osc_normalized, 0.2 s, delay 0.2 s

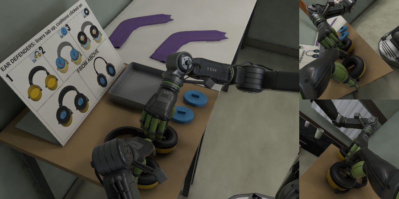R 437 176 65, -9 36 -93, -22 90 37, 8, tips 15 35 125, 21 59 125, 4 59 125, -12 59 122, -28 61 109. L 411 287 52, 0 0 -100, -24 97 0, 96, tips 15 12 123, 21 -106 124, 4 -106 125, -13 -107 122, -28 -104 102. Camera 135 601 760, 43 -54 -72, -78 -63 1

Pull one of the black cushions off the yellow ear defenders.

[0.001, 0.004, -0.005, 0.000, 0.000, 0.000, 0.83, 0.000, 0.000, 0.000, 0.000, 0.000, 0.000, 0.000, 0.000, 0.000, 0.000, 0.000, 0.000, 0.000, 0.000, 0.000, 0.000, 0.000, 0.000, 0.000, 0.000, 0.000, -0.69, 0.000, -0.069, 0.006, 0.000, 0.069, 0.006, 0.000, 0.075, 0.000, 0.000, 0.075, 0.000, 0.000, 0.056, 0.025]
